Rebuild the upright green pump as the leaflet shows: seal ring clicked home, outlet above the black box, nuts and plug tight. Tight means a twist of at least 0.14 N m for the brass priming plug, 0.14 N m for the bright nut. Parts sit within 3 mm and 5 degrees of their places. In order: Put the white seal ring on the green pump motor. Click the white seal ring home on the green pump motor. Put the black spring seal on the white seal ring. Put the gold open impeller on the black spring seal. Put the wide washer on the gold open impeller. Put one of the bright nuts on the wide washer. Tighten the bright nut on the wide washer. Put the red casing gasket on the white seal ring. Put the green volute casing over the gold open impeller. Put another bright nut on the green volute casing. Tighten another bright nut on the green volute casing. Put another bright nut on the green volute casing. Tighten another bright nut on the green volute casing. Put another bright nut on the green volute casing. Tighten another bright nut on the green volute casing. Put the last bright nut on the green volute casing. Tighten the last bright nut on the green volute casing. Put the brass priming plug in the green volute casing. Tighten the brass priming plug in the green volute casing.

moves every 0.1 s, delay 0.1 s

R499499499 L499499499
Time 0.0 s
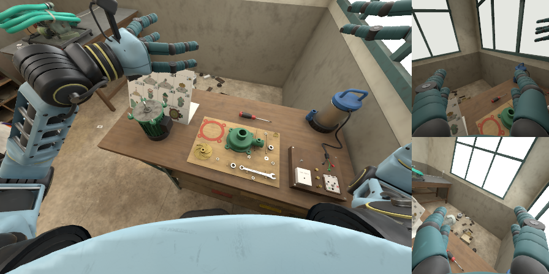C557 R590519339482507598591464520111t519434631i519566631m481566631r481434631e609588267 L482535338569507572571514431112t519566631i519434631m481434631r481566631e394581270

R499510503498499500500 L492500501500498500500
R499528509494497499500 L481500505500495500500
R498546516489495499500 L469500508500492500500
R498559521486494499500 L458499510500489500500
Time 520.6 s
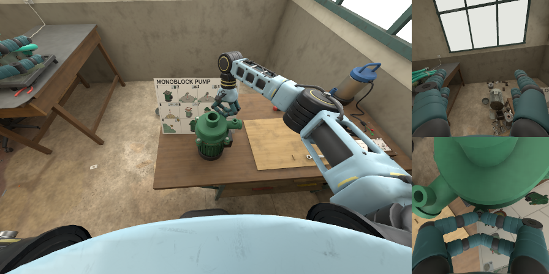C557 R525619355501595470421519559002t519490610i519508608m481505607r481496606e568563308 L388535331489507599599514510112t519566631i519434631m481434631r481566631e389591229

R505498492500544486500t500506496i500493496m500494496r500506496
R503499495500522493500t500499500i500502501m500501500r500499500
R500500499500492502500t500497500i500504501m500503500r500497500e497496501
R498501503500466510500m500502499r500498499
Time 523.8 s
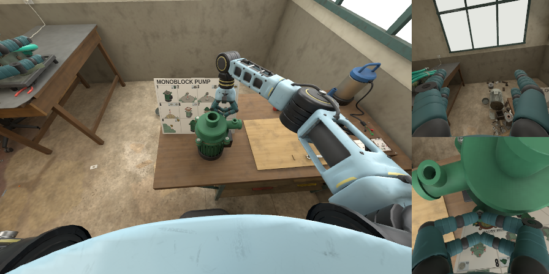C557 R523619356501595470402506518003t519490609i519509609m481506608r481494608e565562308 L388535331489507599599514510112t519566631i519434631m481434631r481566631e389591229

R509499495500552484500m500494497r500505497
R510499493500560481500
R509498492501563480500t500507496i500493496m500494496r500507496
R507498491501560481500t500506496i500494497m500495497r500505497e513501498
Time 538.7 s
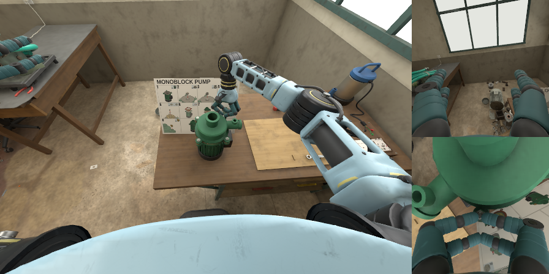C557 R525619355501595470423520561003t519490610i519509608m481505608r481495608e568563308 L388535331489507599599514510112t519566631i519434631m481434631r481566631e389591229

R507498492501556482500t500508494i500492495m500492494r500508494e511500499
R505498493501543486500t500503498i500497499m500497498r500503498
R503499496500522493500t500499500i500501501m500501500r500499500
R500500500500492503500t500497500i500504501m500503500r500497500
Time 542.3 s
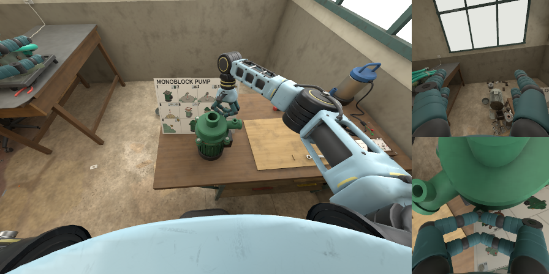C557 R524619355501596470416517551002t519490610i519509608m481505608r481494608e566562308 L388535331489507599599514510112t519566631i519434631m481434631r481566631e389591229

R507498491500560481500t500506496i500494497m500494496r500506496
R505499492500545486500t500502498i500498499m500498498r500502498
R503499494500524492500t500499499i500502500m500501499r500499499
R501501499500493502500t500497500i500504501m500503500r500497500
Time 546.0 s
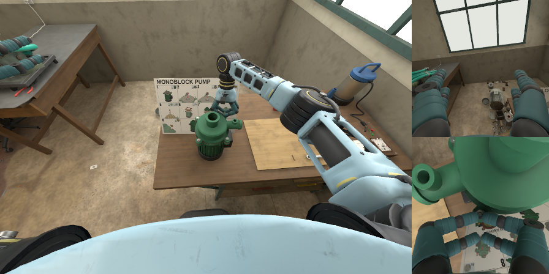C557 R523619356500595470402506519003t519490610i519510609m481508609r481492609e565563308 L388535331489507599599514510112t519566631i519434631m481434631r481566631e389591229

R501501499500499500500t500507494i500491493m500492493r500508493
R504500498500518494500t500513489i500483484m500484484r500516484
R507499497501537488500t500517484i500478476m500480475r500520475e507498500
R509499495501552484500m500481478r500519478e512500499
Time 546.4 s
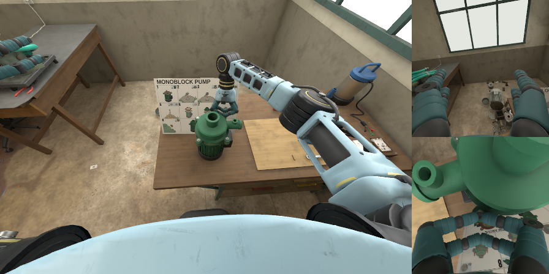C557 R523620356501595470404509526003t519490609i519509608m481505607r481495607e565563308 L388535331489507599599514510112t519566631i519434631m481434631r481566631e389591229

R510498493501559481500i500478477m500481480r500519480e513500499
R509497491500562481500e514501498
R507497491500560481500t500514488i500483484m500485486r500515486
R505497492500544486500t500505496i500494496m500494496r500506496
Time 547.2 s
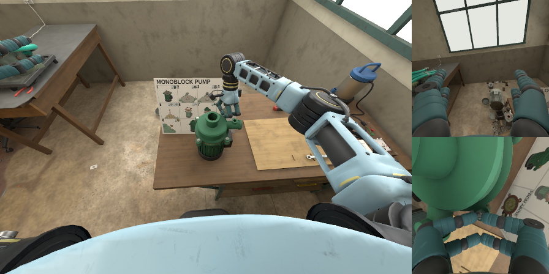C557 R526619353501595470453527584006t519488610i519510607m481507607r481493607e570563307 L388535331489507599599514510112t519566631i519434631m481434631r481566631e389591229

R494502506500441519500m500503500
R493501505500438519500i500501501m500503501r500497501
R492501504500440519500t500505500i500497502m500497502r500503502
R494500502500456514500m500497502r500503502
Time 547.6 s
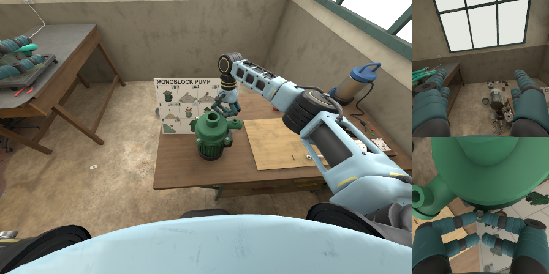C557 R524620355501595470408512537006t519488609i519511608m481509608r481491608e566563308 L388535331489507599599514510112t519566631i519434631m481434631r481566631e389591229

R497500500t500505500i500496501m500496502r500504502
Rt500501499i500499500m500501500r500499500
R501501499500499500500t500507493i500490492m500491492r500509492
R504501498500518494500t500513487i500482482m500483482r500517482e502498500
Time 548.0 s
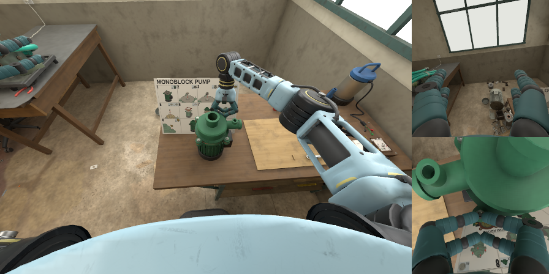C557 R523619356500595470402506517003t519490610i519509609m481507608r481493608e564563308 L388535331489507599599514510112t519566631i519434631m481434631r481566631e389591229

R507500497501537488500t500517483i500477474m500479476r500521476e507498500
R509499495501552483500t500517483i500478475m500481478r500519478e511499499
R510499494501559481500t500518482m500481479r500519479
R509498492500562481500i500478476
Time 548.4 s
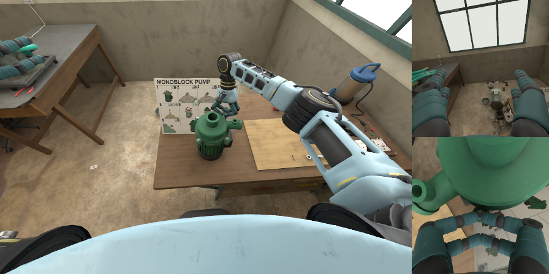C557 R525619355501595470421519559002t519490610i519508608m481504606r481495606e567563308 L388535331489507599599514510112t519566631i519434631m481434631r481566631e389591229

R507498491501560482500t500515487i500482483m500485485r500516485
R505498492501544486500t500506496i500493496m500494496r500506496
R503499495500523493500t500499500i500502501m500501500r500499500
R501500499500492502500t500497500i500504501m500503500r500497500
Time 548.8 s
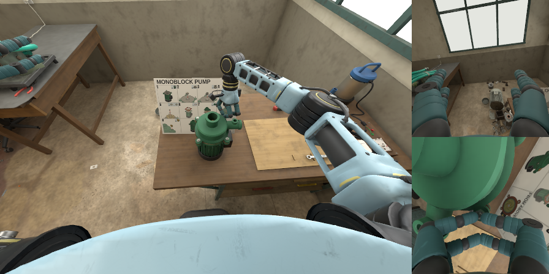C557 R526619353501595470465528589002t519489610i519508607m481506607r481494607e571564307 L388535331489507599599514510112t519566631i519434631m481434631r481566631e388591229

R498501503500466510500t500497499m500502499r500498499
R496502505500449516500t500498500
R494502506499441519500i500501500m500502499r500498499
R492502505499438520500m500503501r500497501e484494502
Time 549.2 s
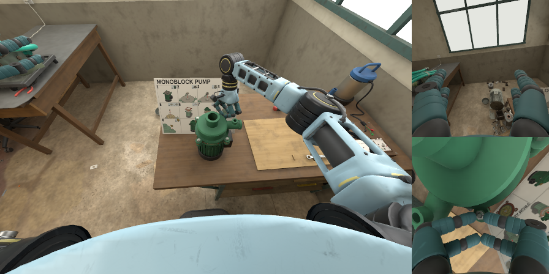C557 R525619355501595470427521565009t519487610i519512608m481508606r481492607e568564307 L388535331489507599599514510112t519566631i519434631m481434631r481566631e389591229

R492501504500440519500t500506499i500496501m500498503r500503503
R494500502500457514500m500498503r500503503
R497500500500475508500t500501499i500496501m500497502
Rt500501499i500499500m500501500r500500499
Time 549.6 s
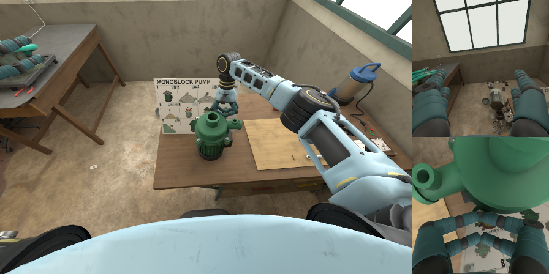C557 R523620356500595470403507522003t519490610i519509609m481508609r481493609e565562308 L388535331489507599599514510112t519566631i519434631m481434631r481566631e389591229

R501501499501499500500t500504497i500496497m500496497r500504496
R505500498501518494500t500505497i500496497m500495496r500505496
R508500497501537488500i500495496
R510499495500552483500t500506497i500494496m500495497r500505497
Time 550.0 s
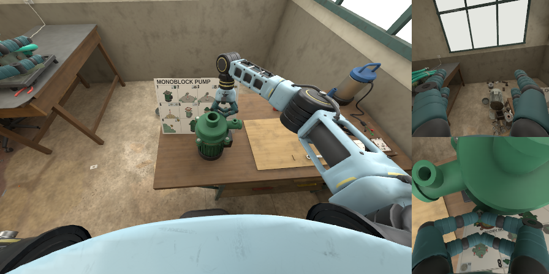C557 R523620356501595470404508525003t519490609i519509608m481506608r481494608e565562308 L388535331489507599599514510112t519566631i519434631m481434631r481566631e389591229

R510498493500559481500t500506496m500495496r500505496
R509498492501562481500i500493496m500494496r500506496e513502499
R507498491501560481500t500505496i500495497m500495497r500504497e513500498
R505498492501544486500t500502499i500498499m500499499r500501499e509500499
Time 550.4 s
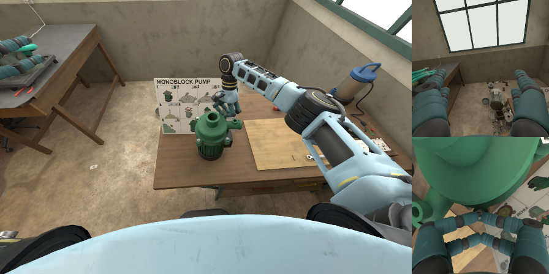C557 R526619354501595470447526581002t519490610i519509608m481506608r481495608e570563307 L388535331489507599599514510112t519566631i519434631m481434631r481566631e389591229

R503499495500523493500t500499500i500501500m500501500r500499500
R500500500500492503500t500497500i500503501m500503500r500497500
R498501503499466511500
R496502505499449516500
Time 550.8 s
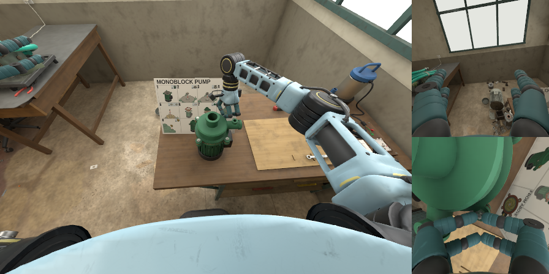C557 R526619353501595470453527584007t519487610i519510608m481509608r481492608e570563307 L388535331489507599599514510112t519566631i519434631m481434631r481566631e389591229

R494502506500441518500t500500499m500503500r500497500
R493502505500438519500r500497501
R492501503500441519500m500502501r500497501
R494500501500456514500
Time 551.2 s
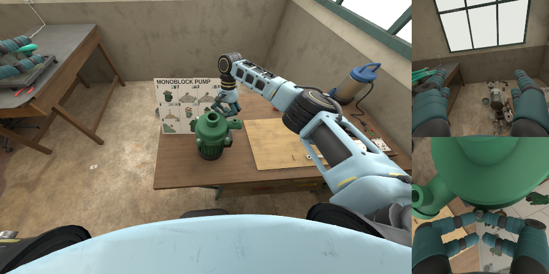C557 R524620355501595470408513537008t519487609i519511608m481511608r481489608e566563308 L388535331489507599599514510112t519566631i519434631m481434631r481566631e389591229

hold
Rm500501500
hold
hold
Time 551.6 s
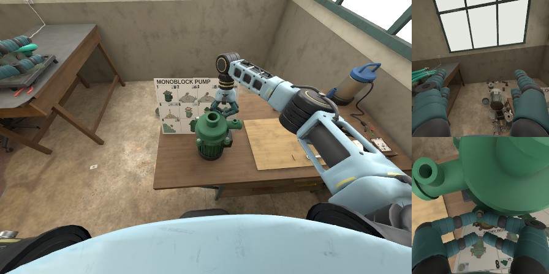C557 R523620356501595470402506516008t519487609i519511608m481512609r481488609e564563308 L388535331489507599599514510112t519566631i519434631m481434631r481566631e389591229

hold
Rt500505500i500496501m500495500r500505500
hold
Rt500503500i500495500
R502501499500503499500t500499500i500501500m500495500r500505500
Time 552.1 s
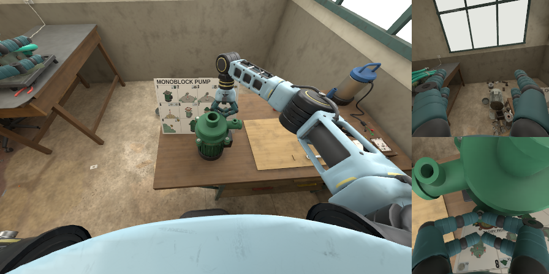C557 R523620356501595470401506516003t519490610i519509610m481508609r481493609e564563308 L388535331489507599599514510112t519566631i519434631m481434631r481566631e389591229

R504501498500519494500t500504497i500494496m500496497r500504497e502498500
R507500497500537488500t500511491i500485487m500487488r500513488e506499499
R509499495501552484500t500516485i500479478m500480478r500519478e511501499
R510499493501559482500t500518483i500477475m500480477r500520477e514501499
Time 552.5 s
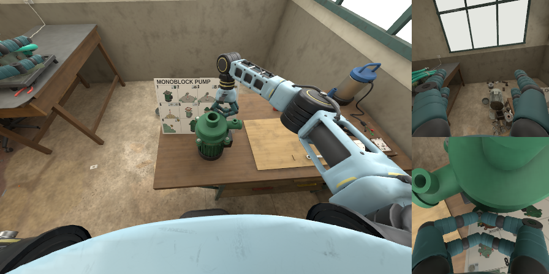C557 R524619355501595470412515545002t519489610i519508608m481505607r481495607e566563308 L388535331489507599599514510112t519566631i519434631m481434631r481566631e389591229

R509498492501562481500t500518482
R508497491501560481500t500515487i500482483m500485485r500515485
R505498492500544486500t500506496i500493496m500494496r500506496
R503498495500522493500t500499500i500501501m500501500r500499500
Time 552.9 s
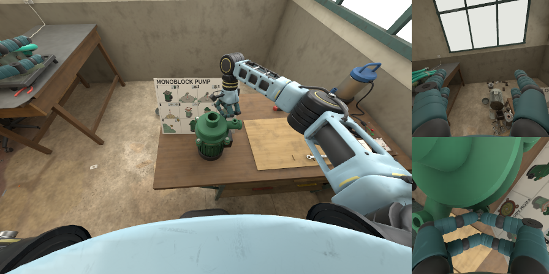C557 R526619353501595470454527585002t519489610i519508607m481505607r481496607e570563307 L388535331489507599599514510112t519566631i519434631m481434631r481566631e389591229

R500500499500492503500t500497500i500503501m500503500r500497500
R498501503500466511500
R496502505500449516500t500499500
R494502506500441518500i500502500
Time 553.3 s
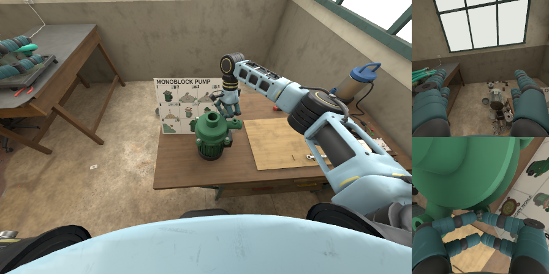C557 R526619354500595470440524576007t519487610i519511608m481508607r481492607e569563307 L388535331489507599599514510112t519566631i519434631m481434631r481566631e389591229

R493502505500438519500
R492501504500440518500t500506499i500496501m500497502r500503502
R494500502500456514500i500496501
R497500500t500501500i500496501m500497502r500503502
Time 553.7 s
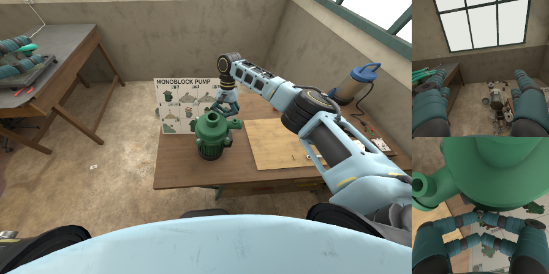C557 R523620356501595470404509525003t519490610i519510609m481507609r481493609e565563308 L388535331489507599599514510112t519566631i519434631m481434631r481566631e389591229

Rt500503497i500497498m500497498r500503498
R501501499500499500500i500496496m500497496r500503496
R504501498500518494500t500506496i500495496m500494495r500505495e502497500
R507500497500537488500i500494496r500506496
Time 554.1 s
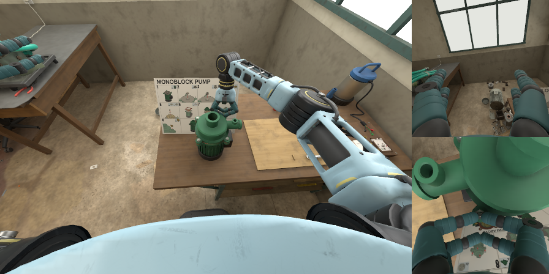C557 R523620356501595470402507521003t519490609i519509608m481506608r481494608e564563308 L388535331489507599599514510112t519566631i519434631m481434631r481566631e389591229

R509499495501552484500
R510498493501560481500t500507496i500493496m500494496r500506496
R509498492501562480500i500492495m500493495r500507495
R507498491500560481500t500506496i500494496m500494496r500505496
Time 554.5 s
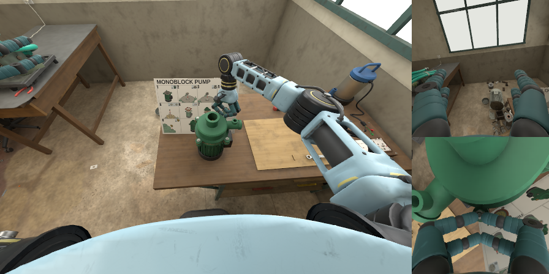C557 R525619355501595470427521565003t519490610i519509608m481506608r481495608e567563308 L388535331489507599599514510112t519566631i519434631m481434631r481566631e389591229

R505499492500545486500t500502499i500498499m500498499r500502499
Rt500497501i500501500m500501500r500499500
Rt500495501i500503500m500503500r500497500
hold
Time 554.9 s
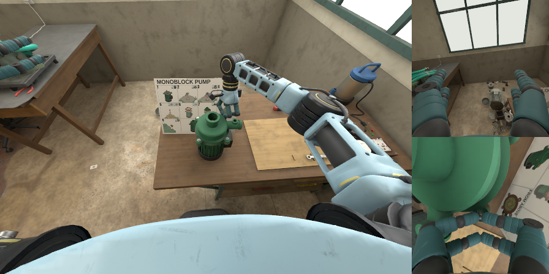C557 R526619353501595470468529590004t519489609i519510608m481507609r481493609e571564307 L388535331489507599599514510112t519566631i519434631m481434631r481566631e389591229

hold
Rt500499500
Rt500501500m500501500
Ri500499500m500503500r500497500
Rt500501499
Ri500500501
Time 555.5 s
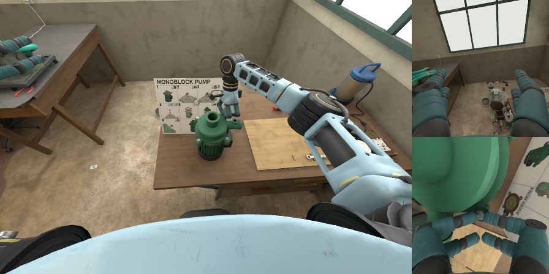C557 R526619353501595470469529590008t519487610i519512608m481511609r481490608e571564307 L388535331489507599599514510112t519566631i519434631m481434631r481566631e389591229

hold
hold
R500500502500480506500i500501500m500501500r500499500
R498502505500460513500e491495502
R496502506500445518500e487494504
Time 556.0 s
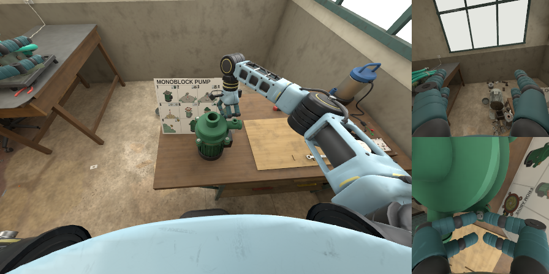C557 R526619353501595470459528587008t519488609i519512609m481512609r481488608e570564307 L388535331489507599599514510112t519566631i519434631m481434631r481566631e389591229

R494502506500441519500
R495501504500456514500
Rt500505500i500495500m500495500r500504500
hold
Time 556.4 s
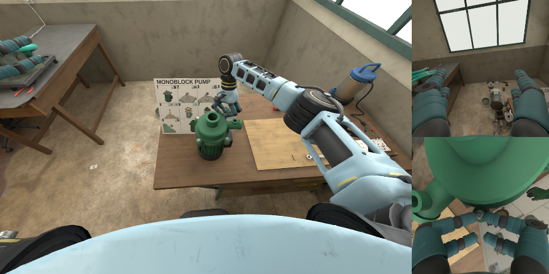C557 R525620355500595470418518554009t519488609i519513609m481512609r481488609e567563308 L388535331489507599599514510112t519566631i519434631m481434631r481566631e389591229

Rt500505500i500495500r500504500
Rt500499499i500501500m500495500r500504500
R501501499t500499499r500504500
Rt500508494i500490492m500492493r500508494
